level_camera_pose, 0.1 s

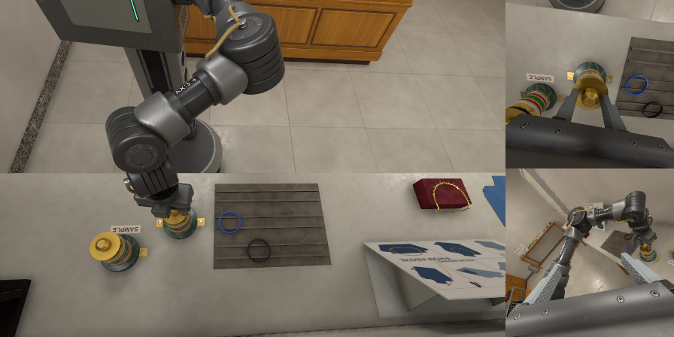R -288 251 477, 87 42 -26, -44 40 -81, 110. L -138 643 203, 0 100 0, 100 0 -8, 42. Base. Camera 765, 8 89 45, 100 -9 0
R428563369587542474456540419110 L466661301500600500600500492042 B500500500

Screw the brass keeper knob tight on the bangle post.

L466661301500600500600500492021
